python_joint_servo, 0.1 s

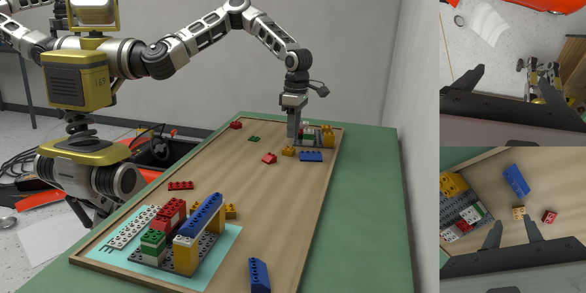R joints 125 34 94 98 62 64 -30, 112 -632 900, 0 0 -100, -100 8 0, 44. L joints 14 113 12 118 123 -101 31, 288 364 1074, 0 0 -100, 0 -100 0, 110. Torso joints 338. Base. Camera -951 -834 1272, 86 36 -37, 38 -92 0
right.servo_j([2.184, 0.586, 1.639, 1.714, 1.090, 1.115, -0.521])
right.gripper.move(0.044)
left.servo_j([0.244, 1.979, 0.215, 2.057, 2.154, -1.769, 0.540])
left.gripper.move(0.110)
torso.move(0.338)
base.move(0.000, 0.000, 0.000)

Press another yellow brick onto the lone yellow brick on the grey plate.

right.servo_j([2.174, 0.627, 1.671, 1.750, 1.127, 1.058, -0.540])
left.servo_j([0.245, 1.978, 0.215, 2.057, 2.153, -1.769, 0.540])
